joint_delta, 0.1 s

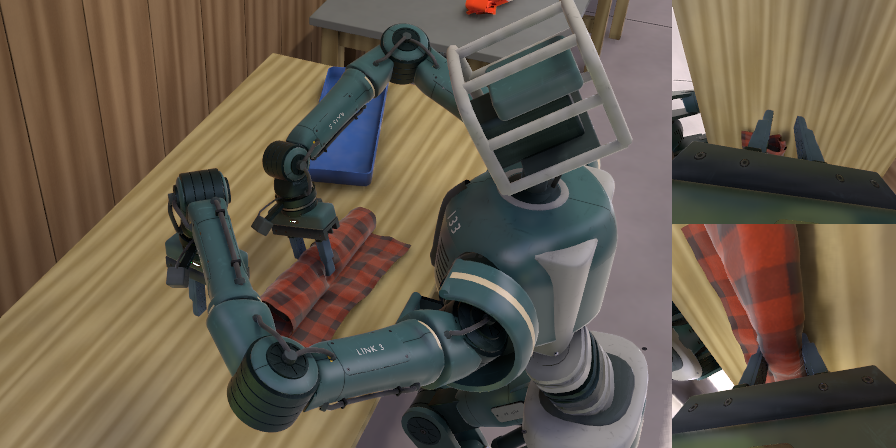R joints 111 16 -113 97 -54 75 -14, 375 -18 33, -29 3 -96, 95 -11 -29, 40. L joints 124 59 -104 108 111 -100 -49, 408 276 164, 0 1 -100, 99 -14 0, 30. Torso joints 247. Base. Camera -130 1099 1093, 30 -72 -62, -92 -40 2

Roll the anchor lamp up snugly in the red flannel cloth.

R558497476573444436565490 L501500500499501499500500 B500500500
